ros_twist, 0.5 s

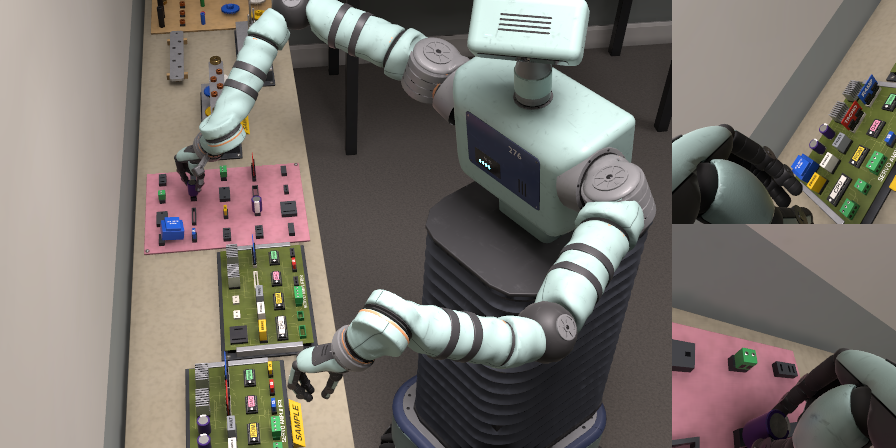R 489 -520 844, -1 0 -100, 26 -97 0, 9, tips 13 22 104, 13 52 105, 5 37 59. L 681 200 1024, 0 0 -100, -71 70 0, 10, tips 13 -28 105, 18 -51 105, 4 -51 106. Base. Camera 1195 930 2160, -44 -59 -67, -80 60 0

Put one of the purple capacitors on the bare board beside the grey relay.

right_twist: {linear: {x: 0.037, y: 0.125, z: 0.111}, angular: {x: -0.01, y: -0.02, z: 0.00}}
right_gripper: {position: 0.000}
right_thumb: {thumb_x: 0.000, thumb_y: 0.000, thumb_z: 0.000}
right_index: {index_x: 0.000, index_y: 0.000, index_z: 0.000}
right_middle: {middle_x: 0.000, middle_y: 0.000, middle_z: -0.006}
left_twist: {linear: {x: 0.000, y: 0.000, z: 0.000}, angular: {x: 0.00, y: 0.00, z: 0.00}}
left_gripper: {position: 0.010}
left_thumb: {thumb_x: 0.000, thumb_y: 0.000, thumb_z: 0.000}
left_index: {index_x: 0.000, index_y: 0.000, index_z: 0.000}
left_middle: {middle_x: 0.000, middle_y: 0.000, middle_z: 0.000}
cmd_vel: {linear: {x: 0.000, y: 0.000}, angular: {z: 0.000}}
